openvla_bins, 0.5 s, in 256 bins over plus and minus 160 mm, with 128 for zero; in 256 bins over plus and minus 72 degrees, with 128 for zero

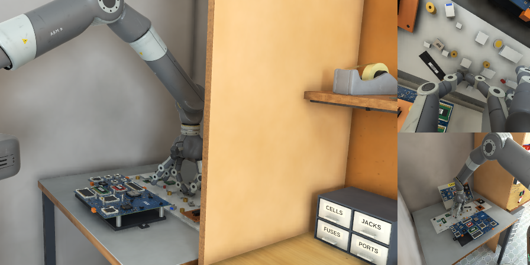R -32 175 1283, -4 98 18, -85 -13 51, 4, tips 0 -14 176, 30 115 164, 0 13 178, -30 114 166. Base. Camera 437, 4 -98 -18

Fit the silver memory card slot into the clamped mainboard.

123 110 125 128 123 127 0 128 128 128 128 126 129 128 128 128 128 126 129 128 128 128
